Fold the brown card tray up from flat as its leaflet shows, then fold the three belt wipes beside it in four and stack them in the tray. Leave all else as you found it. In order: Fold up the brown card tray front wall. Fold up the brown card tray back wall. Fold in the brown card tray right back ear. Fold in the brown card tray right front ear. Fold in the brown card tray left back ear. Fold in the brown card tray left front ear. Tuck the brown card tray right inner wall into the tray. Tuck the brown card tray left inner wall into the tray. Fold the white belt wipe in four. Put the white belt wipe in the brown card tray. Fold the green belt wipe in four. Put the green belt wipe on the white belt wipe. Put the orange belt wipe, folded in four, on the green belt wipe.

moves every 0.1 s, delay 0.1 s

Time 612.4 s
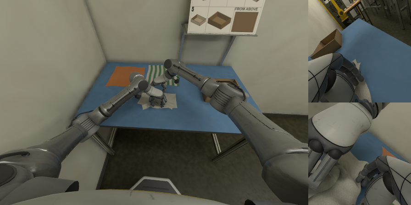C550 R508646398498600498400499504049t513518634i525583635m506583635r489585632e571581323 L506647369503600500400503502039t514477634i525421635m506422635r489420631e421614310 E505550

R501503498 L500502499
R501503499 L500503499
R500503499m500501500
hold
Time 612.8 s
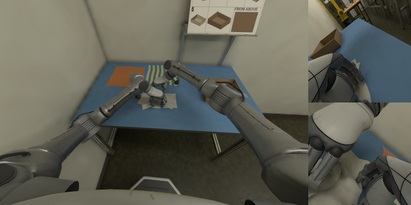C550 R508647398498600499400498504048t513518634i525582635m506583635r489585632e571581324 L506647370503600500400503502040t514478634i525421635m506422635r489420631e422615310 E505550

R500502499500500499500i499502500
Ri499503501 Lt500499501
hold
Rt500501501i500500501m501498500r500498500 Li500501500m500501500r500502500
R501502499t501504500i500496500m500495500r500495500 Lt501496500i500504500m500505500r500505500
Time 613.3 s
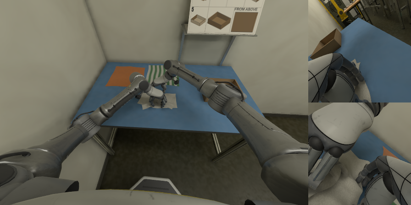C550 R508647398498600498400498504049t513518634i525582636m506585635r489585632e570581324 L506647370503600500400503502040t514477634i525421635m506422635r489421631e422615311 E505550

Rt501505500i500495500r500495500 Lt501494500r500505500
Rt501505500i500494500m500495500r500494500 Li500504500m500505500r500505500
Ri500494500m500495500r500494500 Lt500499499i500504500m500505500r500505500
Rt501505500i500494500m500495500r500494500 Lt500499499i500504500m500505500r500505500
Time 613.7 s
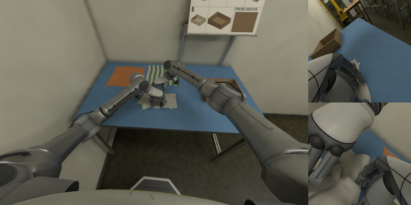C550 R508647398499600499400499504041t514521634i525576636m506579636r489578632e570581324 L506647370503600500400503501033t514476635i525426635m506428635r489427631e422615311 E505550

Rt501506500i500494500m500495500r500494500 Li500504500m500505500r500505500
Ri500493500m500495500r500494500 Lt500499500i500504500m500505500r500505500
Rt501507500i500493500m500494500r500494500 L500503499i500504500m500505500r500505500
Rt501507500i500492500m500494500r500494500 Lt500499500i500504500m500505500r500505500
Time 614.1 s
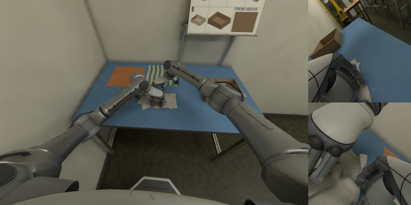C550 R508647398499600499400499504032t514523635i525570636m506572636r489570632e570581324 L506647370503600500400503502028t514477634i525431635m506434635r489433632e422615310 E505550

Rt501507499i500492499m500494499r500494500 Li500504500m500505500r500506500
Rt501508500i500491499m500494500r500494500 Li500504500m500505500r500506500
Rt501507500i500491499m500495500r500494500 Li500504500m500505500r500506500
Rt501506500i499497499m500495500r500494500 Li500505500m500505500r500506500
